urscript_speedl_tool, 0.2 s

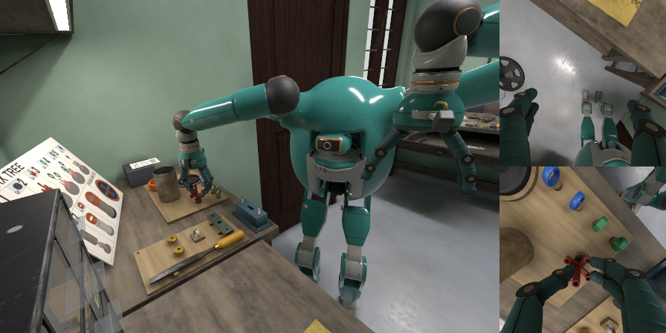R -204 361 691, 0 100 0, 99 0 -16, 18, tips 0 -18 145, 12 17 146, -12 17 146. L 278 200 375, 0 100 0, -91 0 41, 126, tips 0 75 145, 12 -74 147, -12 -74 147. Base. Camera 415, -3 38 92, 100 8 0

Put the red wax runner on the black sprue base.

speedl(in_tool([0.044, -0.029, -0.096, 0.00, 0.00, 0.00]), a=5) # right
rq_move(249) # right
set_thumb([0.000, 0.000, 0.000]) # right
set_index([0.000, 0.000, 0.000]) # right
set_middle([0.000, 0.000, 0.000]) # right
speedl(in_tool([0.000, 0.000, 0.000, 0.00, 0.00, 0.00]), a=5) # left
rq_move(0) # left
set_thumb([0.000, 0.000, 0.000]) # left
set_index([0.000, 0.000, 0.000]) # left
set_middle([0.000, 0.000, 0.000]) # left
set_base([0.000, 0.000, 0.00])
